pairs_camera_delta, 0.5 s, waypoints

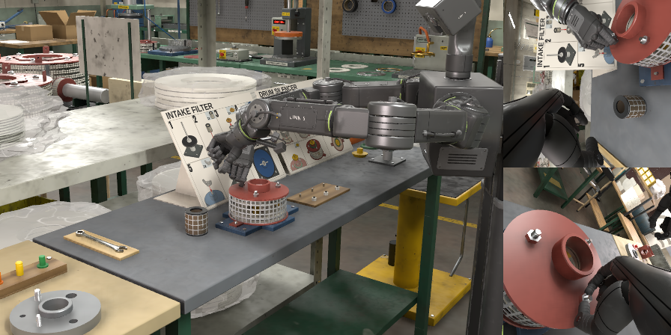R -29 50 1732, -20 94 29, -8 28 -96, 2, tips 14 29 91, 15 50 92, 6 36 56, -8 34 50, -17 33 46. L -85 9 1514, -55 83 5, 32 27 -91, 11, tips 15 -23 90, 15 -56 92, 6 -37 62, -8 -34 56, -18 -33 50. Base. Camera 614, 1 -96 -28

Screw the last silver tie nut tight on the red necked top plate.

R: position x=+0 y=+0 z=+3 rotation rx=-0.6 ry=+32.7 rz=+9.4 grip=-2 thumb thumb_x=+4 thumb_y=+23 thumb_z=-17 index index_x=+5 index_y=-22 index_z=-16 middle middle_x=+0 middle_y=+1 middle_z=-3 ring ring_x=+0 ring_y=+0 ring_z=-2 little little_x=+0 little_y=+1 little_z=-2 | L: position x=-1 y=+0 z=+0 grip=+1 thumb thumb_x=+0 thumb_y=+0 thumb_z=+0 index index_x=-1 index_y=-1 index_z=+0 middle middle_x=+0 middle_y=+0 middle_z=+0 ring ring_x=+0 ring_y=+0 ring_z=-1 little little_x=+0 little_y=+0 little_z=+0 | base forward=+0 left=+0 turn_left=+0.0
